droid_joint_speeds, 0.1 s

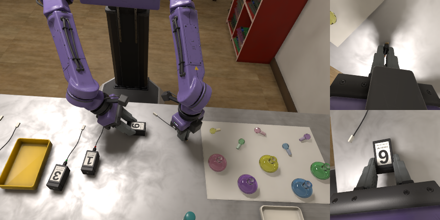R joints 94 -16 17 32 43 -63 109, 634 95 30, 1 61 -79, 100 -1 0, 35. L joints 107 -7 -20 51 43 -69 48, 653 272 26, 1 1 -100, 65 -76 0, 9. Torso joints 711. Camera 1052 163 682, -60 6 -80, -2 100 8

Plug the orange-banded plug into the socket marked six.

[0.00, 0.00, 0.00, 0.00, 0.00, 0.00, 0.00, 0.74, 0.12, -0.09, 0.17, 0.18, -0.35, 0.22, -1.27, 1.00, 0.000]
